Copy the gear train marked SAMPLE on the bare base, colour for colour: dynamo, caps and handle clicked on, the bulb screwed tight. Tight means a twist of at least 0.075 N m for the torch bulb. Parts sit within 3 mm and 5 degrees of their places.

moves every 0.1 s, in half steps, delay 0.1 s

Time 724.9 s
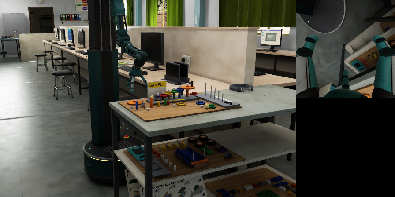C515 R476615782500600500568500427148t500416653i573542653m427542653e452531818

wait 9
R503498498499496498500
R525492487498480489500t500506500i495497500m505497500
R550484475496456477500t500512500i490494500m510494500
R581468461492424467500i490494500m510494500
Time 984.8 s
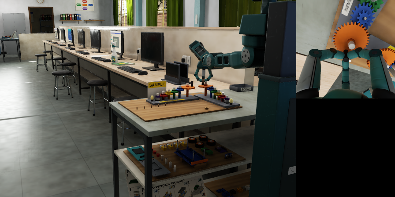C515 R588595732497600502405498468010t500488634i512507635m488507635e591553665

hold
hold
R500510500t500506497i488494492m512493491
R500502500t500502499i495498498m505497498
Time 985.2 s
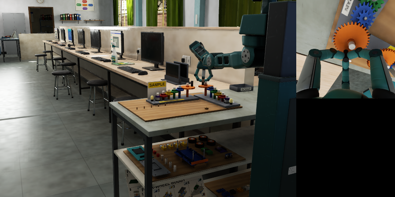C515 R588595732498600502405498467010t500488634i512507635m488507635e591552665

R500500500t500499500i500500501m500500501
Rt500498500i501501500m499501500
Rt500498500i502501500m498501500
R500498500t500498499i502501499m498501499
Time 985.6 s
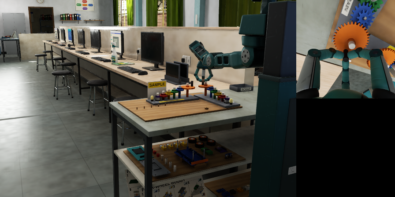C515 R588595732498600501405498468013t500486635i513508635m487508636e591552665

R500476500t500497500i503502500m498501500
R498456501501496502500t500498500i502501500
R490458506503480501500t500497501i502501501m498501500
R477478512504462500500t500497501i502501501m498501500
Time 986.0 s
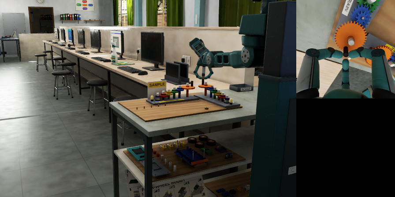C515 R587589733497600501407498463018t500483634i515509635m485509636e591550665

R463502520506440499500t500497502
R454516525506426499500m498501501
R449524528507418496500
R449524528510416497500
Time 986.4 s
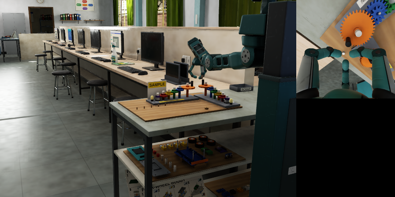C515 R578591738498600504436501423023t500480636i517510636m483510636e589555663

R449528528510416497500
R450530530510416497500
R452534529509420495500
R457536526507428496500
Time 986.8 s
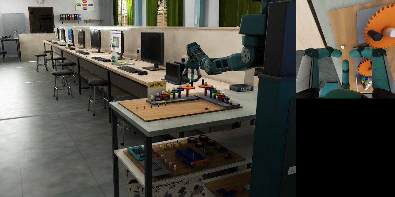C515 R568597744498600508490508401023t500480636i517510636m482510637e589560662

R471548517506452499500
R486560508504476500500
R497568502501490502500
R498562501
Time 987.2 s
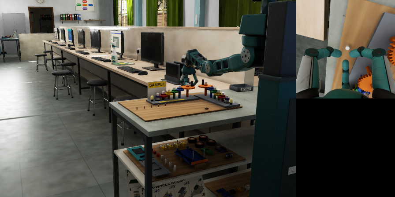C515 R564608746498600510514510401023t500480636i517510636m482510637e589563661

R500538500501500502500
R500516500
R500500500
hold
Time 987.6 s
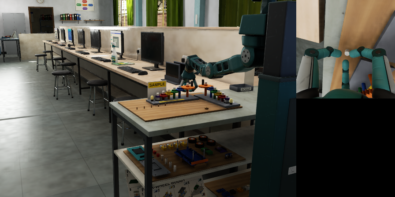C515 R564613746497599510514510402023t500480636i517510636m482510637e590565661

hold
R501518497
R502532496t500503500i498499501m503499500
R501532497t500506500i496498501m504497500
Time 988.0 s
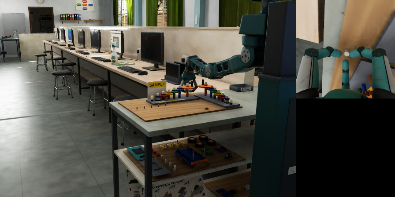C515 R564617745497599510514510402023t500480636i517510636m483510637e590566660

R500518500i496498500
R500508500t500504500i495497500m505497500
Rt500504500i495497500m505497500
Rt500499499i499500499m501500499
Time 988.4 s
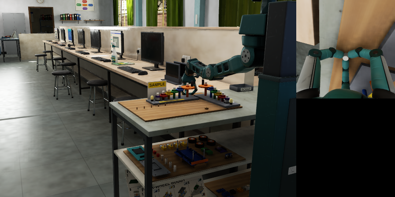C515 R564619745497599510514510402012t500486637i512507637m487507637e590567660

Rt500503497i494497495m506497495
Rt500507494i489494490m511494490
R500496500t500511493i486492488m514492488
R500472500t500509494
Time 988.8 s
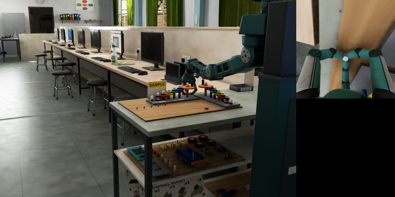C515 R564619745497599510514510402010t500487635i511507635m488507635e590567660

R500444500
R498416501
R500402500
R502406496500502500500t500508495
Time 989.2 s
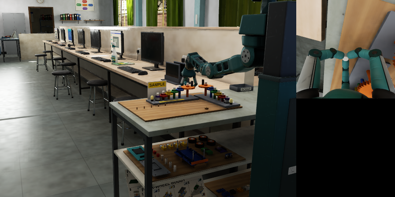C515 R564604746497599510514511402010t500487635i511507635m488507635e590563661

R510420489497504499500
R533442469497510499500
R554458447496518500500
R569480428493522500500
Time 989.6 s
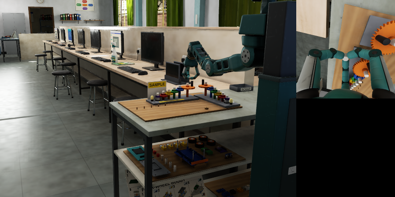C515 R570591739497600510507510401010t500488635i511507635m488507635e591566661

R574486425493524500500
R579496422492524498500
R578502423492524498500
R578512423492526498500
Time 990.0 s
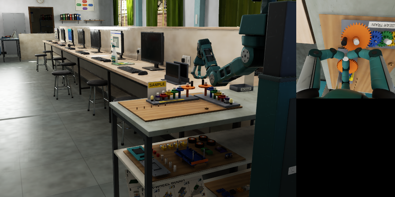C515 R585589724499600506490506401010t500488635i511507635m488507635e597578657

R571520427492524498500
R553530445493518497500
R533536466496510498500
R517528485
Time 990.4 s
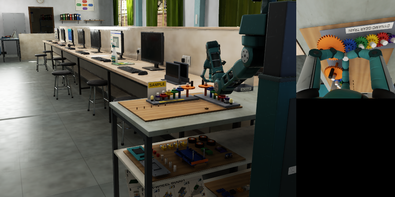C515 R596594712500600504478503403010t500488635i511507635m488507635e602588652

R507512496497502499500
hold
hold
hold
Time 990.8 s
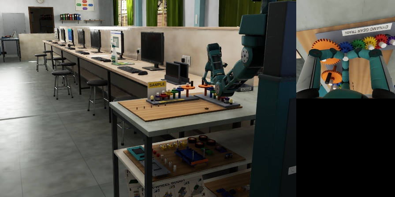C515 R597595711500600502477502403010t500488635i511507635m488507635e602589651

R498502501499500505500
R499506503500500512500
R501508502
R500510500500500504500
R500512500
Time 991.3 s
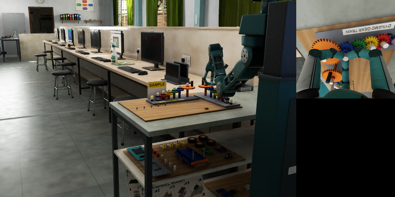C515 R597596712495600502477501403010t500488635i511507635m488507635e604589651

R500514500
R500510500
R500506500
hold
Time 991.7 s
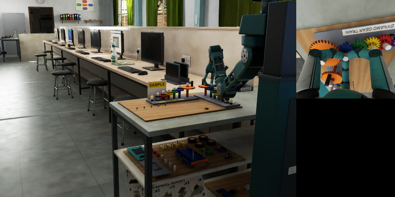C515 R597599712494600502477501403010t500488635i511507635m488507635e604591650

R500500500
hold
R500504500
R500514500
R500520500
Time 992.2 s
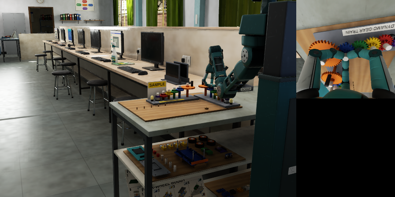C515 R597599712495600503477501403010t500488634i512507635m488507635e604591650

R500520500
hold
Rt500507497
hold
R500514500t500504498i492496495m508495495
R500506500t500501500i499499500m501499500
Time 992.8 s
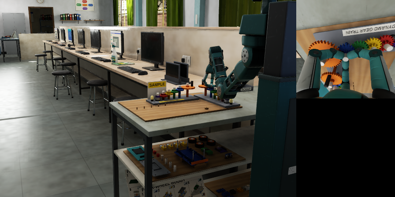C515 R597600712494600503477502403010t500487634i512507634m488507635e604591649

R500500500t500499500i501500500m499500500
Rt500498500i501501500m499501500
Rt500497500i502501500m498501500
Rt500497500i502501500m498501500
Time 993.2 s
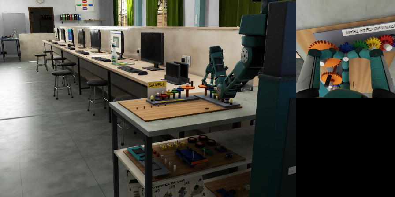C515 R597599712495600502477501403014t500485634i513508635m486508635e604591650

R500490500t500497500i502501500m498501500
R501472497503500501500i502501500m498501500
R501454490512504500500t500495501i505503501m496502501
R504448479522508501500t500490502i509505501m491505501
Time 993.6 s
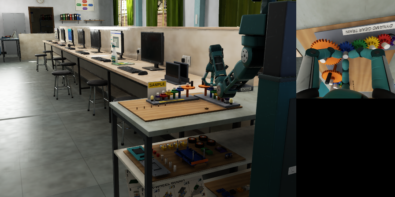C515 R597595711494600506476504403020t500482635i516509635m484509635e604590651

R505448469532510502500t500485503i513508503m487508503
R505452465535510505500t500485508i516509510m484509510
R503458463535510505500t500483515i514508514m486508514
R505462465535510505500i510506512m490506512
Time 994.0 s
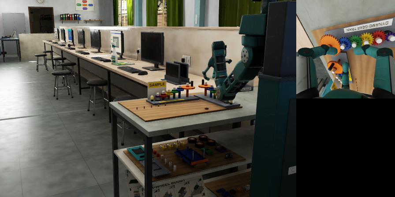C515 R598584705493595530469526409058t500464644i532519645m467519645e602595646

R506468466532510507500
R504480472526508505500
R502490480518506503500
hold
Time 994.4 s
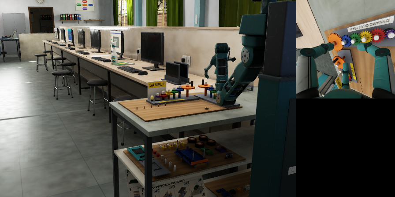C515 R599579699493587549462543418070t500457652i537522651m463522651e601600640

hold
R501500502
R500500500500500500500
hold
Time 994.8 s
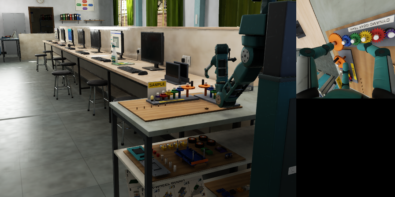C515 R599579699493587549462543418070t500457651i537521651m463522651e601600640

R500500500
hold
hold
hold
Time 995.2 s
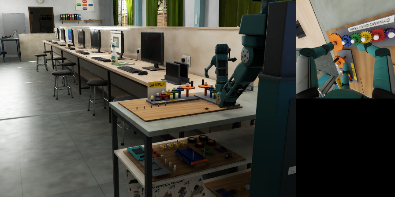C515 R599579699493587549462543418070t500457651i537521651m463522651e601600640

hold
hold
hold
hold
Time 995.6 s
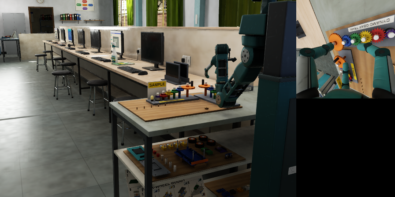C515 R599579699493587549462543418070t500457651i537521651m463522651e601600640

done
